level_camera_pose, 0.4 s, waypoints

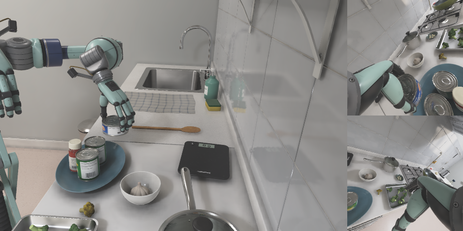R -381 255 619, 0 100 0, 67 0 -74, 96, tips 15 -12 123, 21 106 124, 4 106 125, -13 107 122. L -177 398 821, -1 100 1, -79 -1 61, 77, tips 15 -1 125, 21 -92 126, 4 -94 125, -13 -89 122. Camera 555, 2 40 91, 100 -4 0
R405564405500600500567500426096t500500500i500500500m500500500r500500500 L456599455499600501421499561077t500500500i500500500m500500500r500500500

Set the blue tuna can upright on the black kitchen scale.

L497602457500600501421499561062t501470499i499515500m500510499r500503500
